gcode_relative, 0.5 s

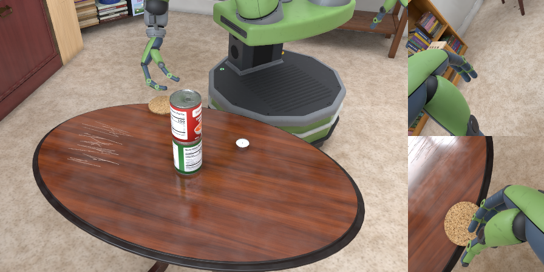R 186 -613 531, 72 26 -65, -23 -79 -57, 36, tips 15 15 146, 23 66 144, 6 66 144. L 520 -35 700, 0 0 -100, -100 0 0, 118, tips 15 27 141, 23 -110 144, 6 -110 144. Camera 1178 -1036 1197, -67 37 -64, 49 87 0

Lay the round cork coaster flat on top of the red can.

T1 G91 G1 X-16.0 Y0.0 Z-4.1 A11.3 B-4.8 C-17.0 S36.1
